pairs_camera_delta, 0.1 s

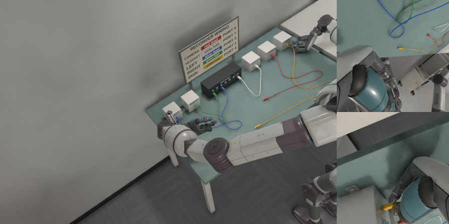R 828 -452 2065, -91 6 41, 23 89 39, 0, tips 10 54 150, 24 70 156, 9 56 79. L 227 49 1618, 82 -37 -45, -58 -44 -69, 11, tips 21 -36 153, 23 -80 155, 9 -54 93. Base. Camera 1560, -19 -59 -79

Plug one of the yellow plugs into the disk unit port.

R: position x=+1 y=+1 z=+0 rotation rx=+0.5 ry=-0.2 rz=+0.3 thumb thumb_x=+13 thumb_y=+14 thumb_z=-4 index index_x=+5 index_y=-25 index_z=-10 middle middle_x=+0 middle_y=+0 middle_z=+0 | L: position x=+0 y=+0 z=+0 grip=-1 thumb thumb_x=+0 thumb_y=-1 thumb_z=+0 middle middle_x=+0 middle_y=+0 middle_z=+0 | base forward=+0 left=+0 turn_left=+0.0
